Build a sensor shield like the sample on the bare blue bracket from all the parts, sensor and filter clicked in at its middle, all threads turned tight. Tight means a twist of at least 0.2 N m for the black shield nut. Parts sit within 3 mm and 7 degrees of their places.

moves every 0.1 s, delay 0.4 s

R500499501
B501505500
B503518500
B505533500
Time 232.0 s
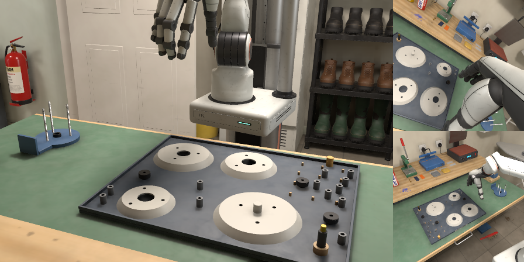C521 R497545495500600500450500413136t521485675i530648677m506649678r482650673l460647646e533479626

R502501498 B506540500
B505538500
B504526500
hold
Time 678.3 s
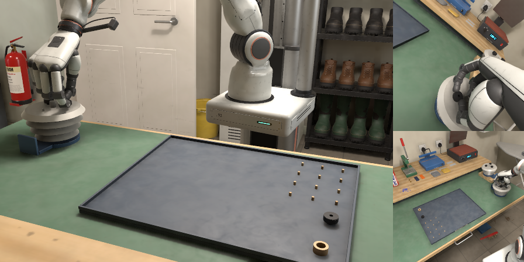C521 R410588514500600499464499407002t511549654i536582658m509563599r486559588l469558579e506484583

Rt507505498
Rt503499500i497501500
Rt502496500i500504500
Rt500495500
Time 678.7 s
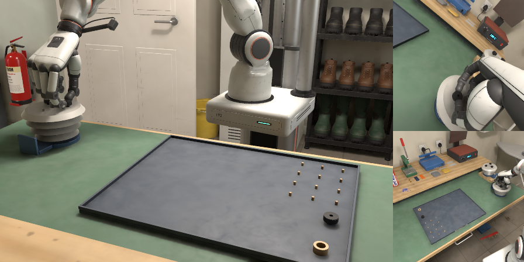C521 R410588514500600500464499407008t521545654i528586658m509563599r486559588l469558579e505484583

Rt496497499i505502499
Rt489501500i510499500
Rt485505500i514495500
Rt486507500i511494500
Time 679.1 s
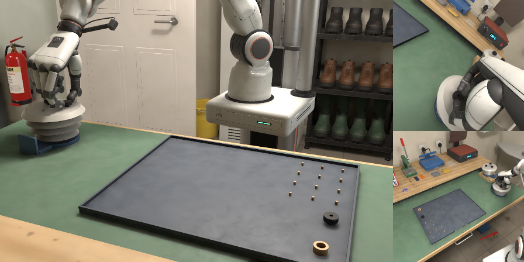C521 R410588515500600499464499407013t524542654i526589658m509563599r486559588l469558579e505484583

Rt494507499i505493499
Rt501508499i499493498
Rt506508499i496492498
Rt506505500i495494499
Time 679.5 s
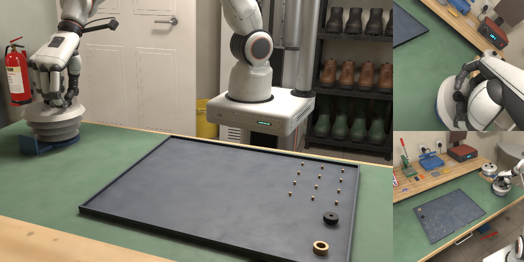C521 R410588514500600499464499407008t509545654i540585657m509563599r486559588l469558579e506484583

Rt505503500
Rt506502499i496496498
Rt507502498i495497497
Rt508501498i494498497
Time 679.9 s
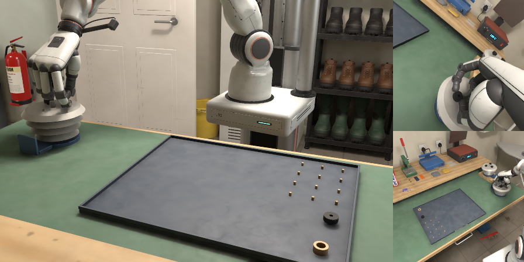C521 R410588514500600499464499407000t509551654i539580657m509563599r486559588l469558579e506484583

R501500501t509502498i493498497
Rt510502498i493497497
Rt510503498i494496497
Rt508504498i495495498
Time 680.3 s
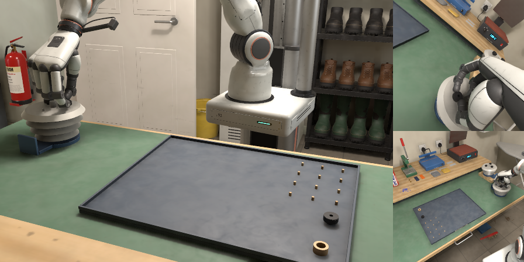C521 R410588514500600500464499407003t513548654i535583658m509563599r486559588l469558579e505484583

Rt504499500i497500500
Rt502496500i499503500
Rt501495500i500505500
Rt498496500i503503500
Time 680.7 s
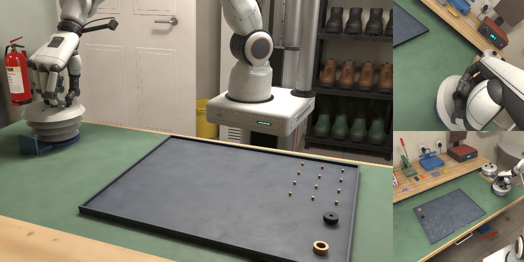C521 R410588515500600500464500407007t522545654i526585657m509563599r486559588l469558579e505484583

Rt492499500i508501500
Rt486504500i513496500
Rt485507500i513493500
Rt491507500i508493500
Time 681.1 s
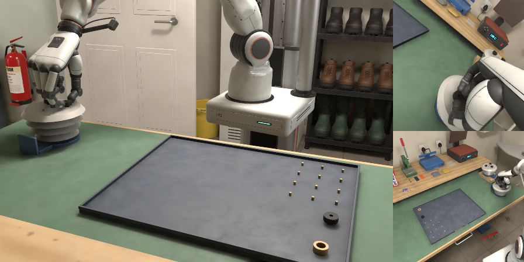C521 R410588515500600499464499407014t524541654i526590657m509563599r486559588l469558579e505484583

Rt498507500i501493499
Rt504508499i497493498
Rt505508499i495493498
Rt505504499i496495498
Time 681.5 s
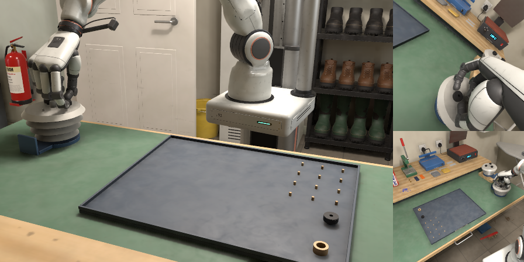C521 R410588514500600499464499407005t507546654i541584658m509563599r486559588l469558579e505484583

Rt505502499i496497498
Rt506501499i495497498
Rt508501498i494498497
Rt509501498i494498497
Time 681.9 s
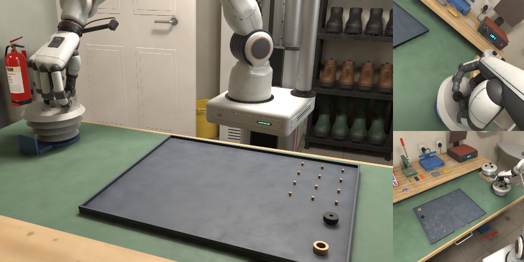C521 R410588514500600499464499407000t509552654i539580657m509563599r486559588l469558579e506484583

Rt510502498i494497497
Rt510503498i494496497
Rt509504498i494496497
Ri496495498
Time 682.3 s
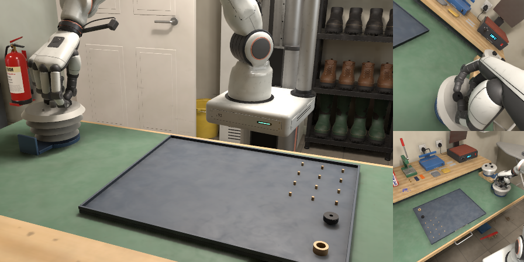C521 R410588514500600500464499407004t514548654i534583657m509563599r486559588l469558579e505484583

Rt503498500i498501500
Rt502495500i500504500
Rt500495500i501504500
Rt495498500i506502500
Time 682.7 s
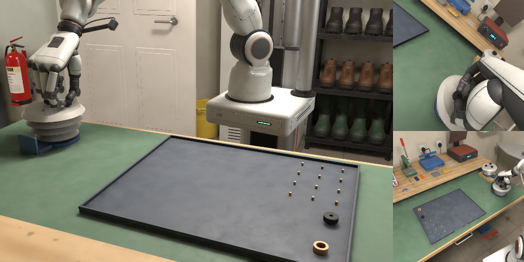C521 R410588515500600499464499407008t522545654i525586657m509563599r486559588l469558579e505484583

Rt488502500i511498500
Rt485506500i514494500
Rt488508500i510493500
Rt495507500i504494499
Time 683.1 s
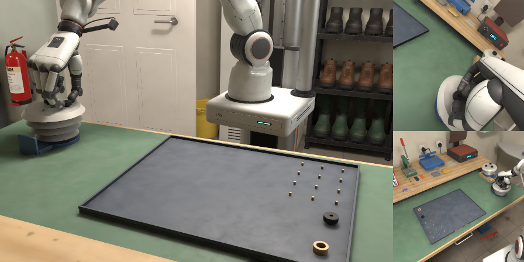C521 R410588514500600499464499407015t522540654i527590658m509563599r486559588l469558579e505484583

Rt502507499i498493498
Rt506507499i496493498
Rt506505499i496494498
Rt505503499i496496498
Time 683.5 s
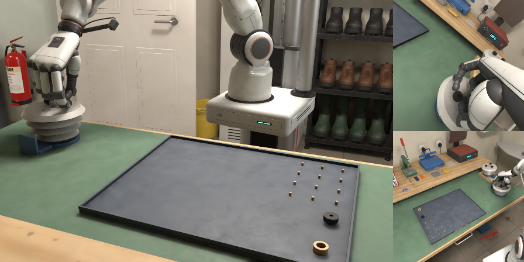C521 R410588514500600499464499407003t507548654i541582658m509563599r486559588l469558579e505484583

Rt505502499i495497498
Rt507501499i495497498
Rt509501498i494498497
Rt510501498i493498497
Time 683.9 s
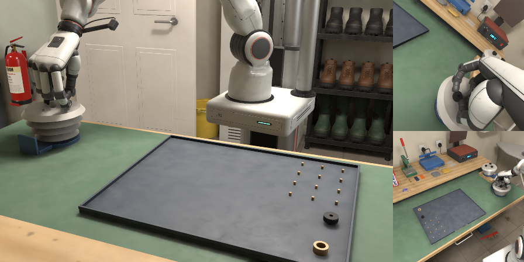C521 R410588514500600499464499407000t510551654i539580657m509563599r486559588l469558579e505484583

Rt510502498i493497497
Rt509504498i494496497
Rt508505498i496495498
Rt504499500i497500500
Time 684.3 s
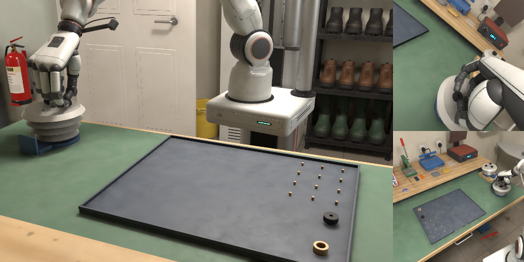C521 R410588514500600500464499407005t515547654i533584658m509563599r486559588l469558579e505484583

Rt503496500i499503500
Rt501495500i500504500
Rt498497499i504503499
Rt490500500i509500500
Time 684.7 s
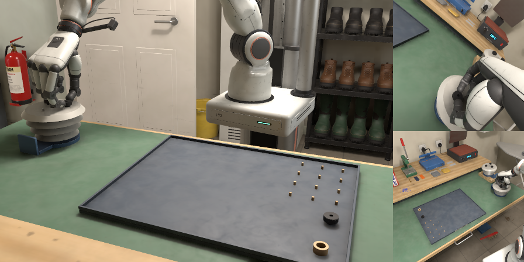C521 R410588515500600499464499407009t523544654i525586658m509563599r486559588l469558579e505484583

Rt485505500i514496500
Rt486507500i513493500
Rt493508500i507493499
Rt500507500i500493499
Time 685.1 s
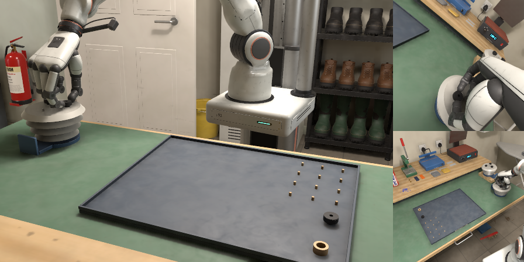C521 R410588515500600499464499407015t520540654i529590657m509563599r486559588l469558579e505484583

Rt505508499i496492498
Rt505507499i495493498
Rt505504499i496495498
Rt506503499i495496498
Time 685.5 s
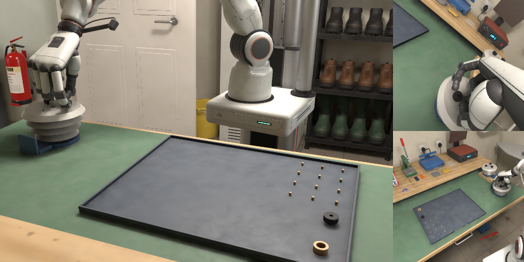C521 R410588514500600499464499407002t508549654i541582657m509563599r486559588l469558579e505484583

Rt507502498i495497497
Rt509501498i494497497
Rt510501498i493497497
Rt510502498i493497497
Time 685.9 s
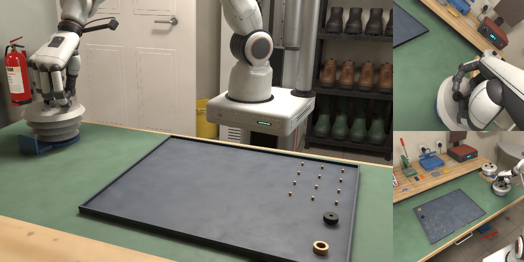C521 R410588514500600499464499407000t510550654i539581658m509563599r486559588l469558579e506484583

Rt509504498i493496497
Rt508505498i495495498
hold
Rt503497500i499502500
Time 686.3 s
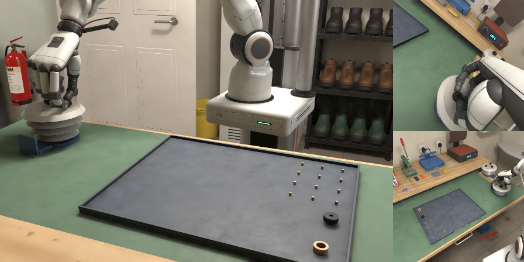C521 R410588514500600500464499407007t517546654i531585658m509563599r486559588l469558579e505484583

Rt501495499i499504499
Rt499495499i501504499
Rt493498500i507501500
Rt487503500i513497500
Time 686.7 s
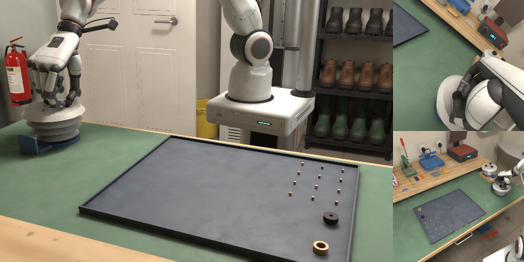C521 R410588515500600499464499407008t523545654i525586658m509563599r486559588l469558579e505484583

Rt485507500i515494500
Rt489507500i509493500
Rt497507500i502493500
Rt503507499i497493498
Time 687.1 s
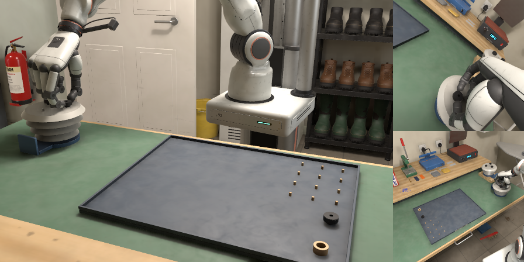C521 R410588515500600499464499407013t517541654i532589657m509563599r486559588l469558579e505484583

Rt506508499i495493498
Rt506504499
Ri496496498
Rt506502499i495497498
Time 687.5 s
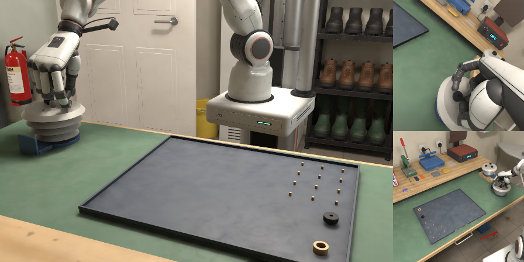C521 R410588514500600499464499407000t508550654i540580657m509563599r486559588l469558579e505484583

Rt507501499i494498498
Rt509501498i494498497
Rt510502498i494497497
Rt510503498i494496497
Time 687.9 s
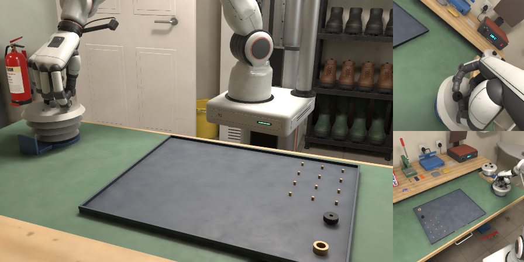C521 R410588514500600499464499407000t511550654i538581658m509563599r486559588l469558579e505484583

R501499501499500500500t509503498i494496497
Rt507504498
R502499500t504503499i498496498
R502499500t501499500i499500499
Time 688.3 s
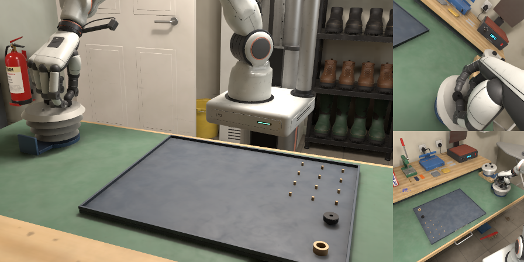C521 R410588515500600500464500407006t519546654i530585658m509563599r486559588l469558579e505484583

Rt501495500i500504500
Rt501495500i500505500
hold
hold
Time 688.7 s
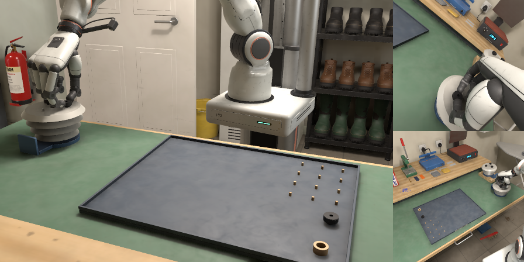C521 R410588515500600499464499407008t523545654i525586657m509563599r486559588l469558579e505484583

hold
hold
Rm500500502r500499501l500499501
Rt500501500i499501499m499499505r500498504l500499502
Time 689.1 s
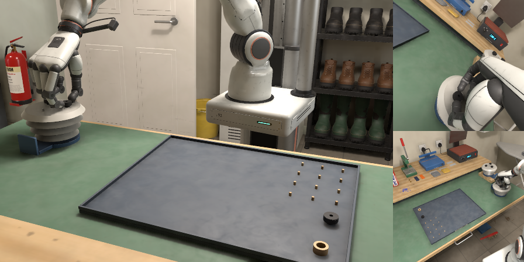C521 R410588514500600499464499407016t524539654i525591657m509563599r486559588l469558579e505484583

Rt500502501m499499506r500498505
Ri499501499r499500503l500500502
R501500501r499500502l500500502
R501501501m500500501
Rr500500501l501499501
Rl501499501
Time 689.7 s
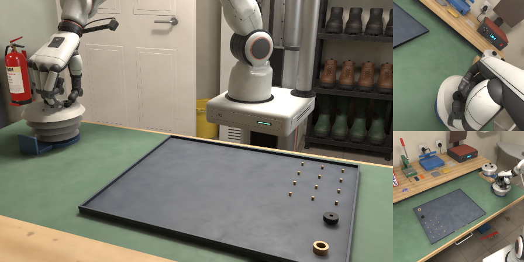C521 R410588514500600499464499407014t524541655i524592657m509562605r486557592l469557581e505484583

hold
Rl501499501
Rt500503500i500497500
Rt500505500i500495500
hold
Rt500498500i501495500
Ri501495500
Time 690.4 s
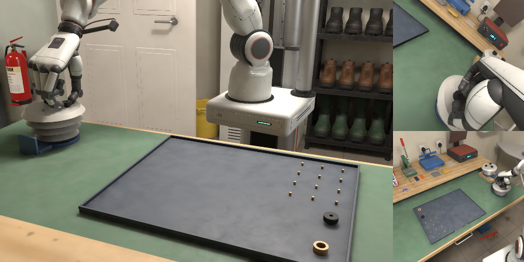C521 R410589515500600499464499407013t524542655i524592656m509562605r486557594l470556584e505484583

Ri501495500
Rt500502499i500498499m500500499
Rt500505498i500497497m500500496r500500496l500500497
Rm500500495l501500496
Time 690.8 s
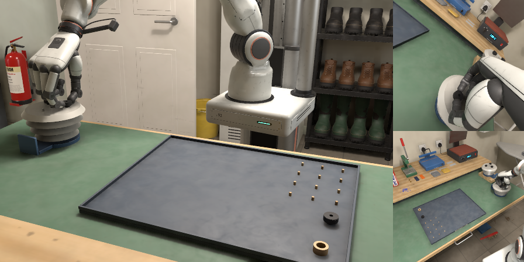C521 R410589515500600499464499407010t524543655i525587657m509562605r486557594l470556584e505484583

Rt501505499i501495498m500500495r500500496l501501496
Rm500500495r500500496l501501496
Rm500500496r500500496
Rm500500496r500501496l500501497
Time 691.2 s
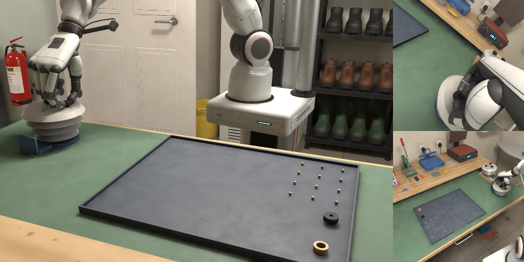C521 R410589514500600499464499407008t524544654i525586656m509562602r486557591l470556582e505484583

Rm500500496r500501496l500501497
Rm500500496r500501496l500501497
Rm500500496r500501496l500501497
Rm500501496r500501497l500501497
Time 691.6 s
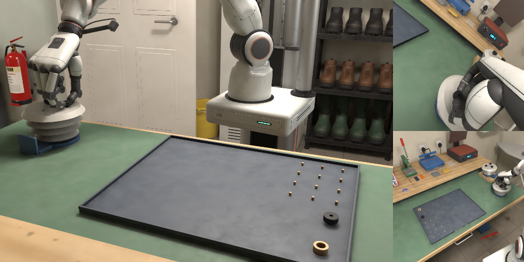C521 R410589515500600499464499407007t524545654i525586657m509562596r486557586l470557577e505484583

hold
Rm500502498r499502498l500501499
hold
hold
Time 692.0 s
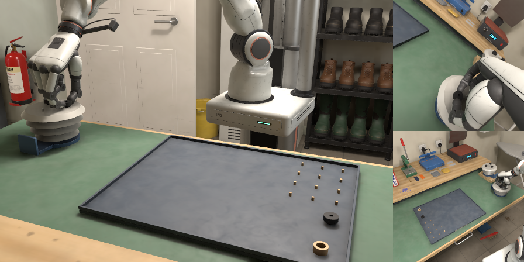C521 R410589515500600499464499407008t524545654i525586657m509562591r486558582l469559573e505484583

Rr500502499
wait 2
Ri501496499m500500501r500499501l500500501
Rt500497500i500503500m500500503r500499502l500499502
Rt499495500i500505500m500499504r500499503l501499503
Rt496496500i504504500m500499504r500499503l501499503
Rt490500500i509500500m500500503r500499503
Rt486504500i513496500m500500503r500499503l500500502
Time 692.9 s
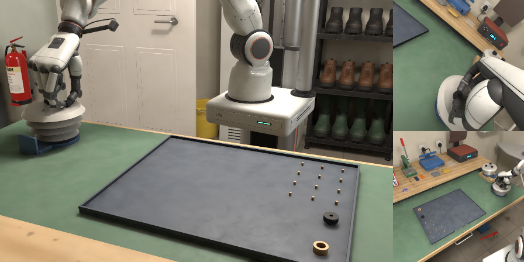C521 R410589515500600499464499407009t524544654i526586657m509564590r486560581l468559573e505484583

Rt488506500i512494500
Rt494506500i506494500m500500502r500500502l501500502
Rt501507499i499493498
Rt505508499i495492498m500500501r500500501
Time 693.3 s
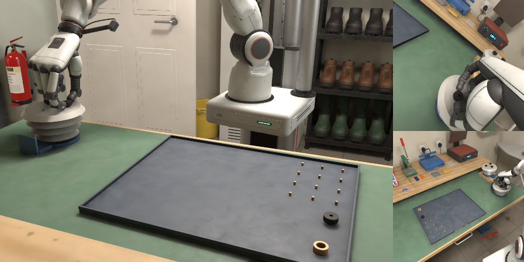C521 R410589515500600499464499407012t515542655i535589657m509563595r486559584l469558576e505484583

Rt506506499i495494498m500500501r500500501l500500501
hold
Rt506503499i496497498m500500501r500500501
Rt507502499i495497498
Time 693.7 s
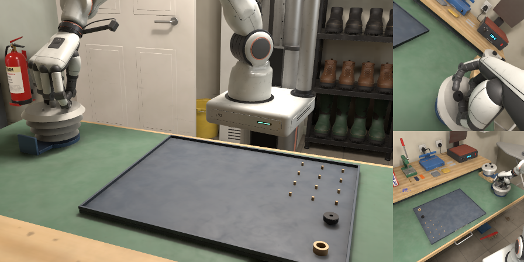C521 R410589515500600499464499407001t510550654i539581656m509563597r486559587l469558578e505484583

Rt508502498i494498498m500500501
Rt509502498i493497498
Rt510503497i494497497
Rt509504498i494496498
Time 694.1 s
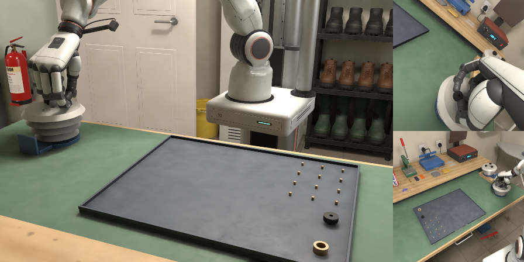C521 R410589515500600499464499407002t513549655i536582657m509563598r486559588l469558579e505484583

Rt508505498l501500501
Rt505500500i498500500r500500501
Rt503497500i499503500
Rt502495500i500505500
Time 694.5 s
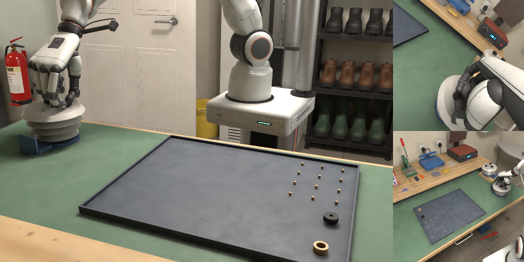C521 R410589515500600499464499407008t522545655i527585657m509563598r486559588l469558579e505484583

Rt498496499i501504499
Rt491499500i507501500
Rt485503500i512497500
Rt485506500i514494500
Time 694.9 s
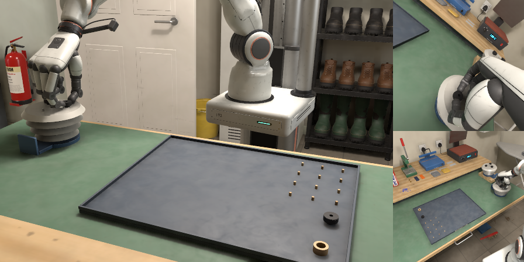C521 R410589515500600499464499407012t526542655i525588657m509563598r486559589l470558580e505484583

Rt491507499i509494499
Rt498507500i502493499
Rt504508499i497492498
Rt505508499i495492498
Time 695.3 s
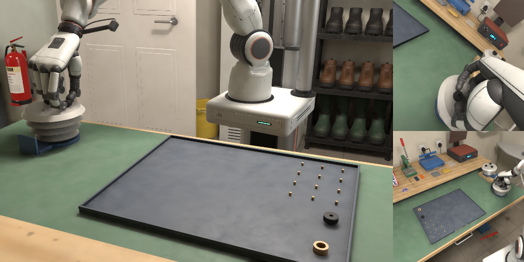C521 R410589515500600499465499407011t512543655i537587657m509563598r486559589l470558580e505484583

Rt505504499i496495498
Rt505503499i496497498
Rt506502499i495497498
Rt508502498i494498498
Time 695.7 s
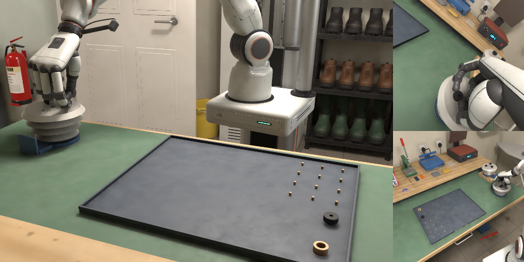C521 R410589515500600499464499407000t511550654i539580656m509563598r486559589l470558580e505484583

Rt509502498i494497498
Rt510503498i494497498
Rt510504498i494496498
Rt509505498
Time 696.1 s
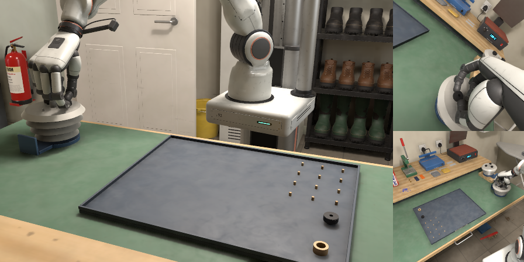C521 R410589514500600499464499407003t514548655i534583657m509563598r486559589l470558580e505484583

Rt507506498
Rt504499499i499502499
Rt502496499i499505499
Rt500495499
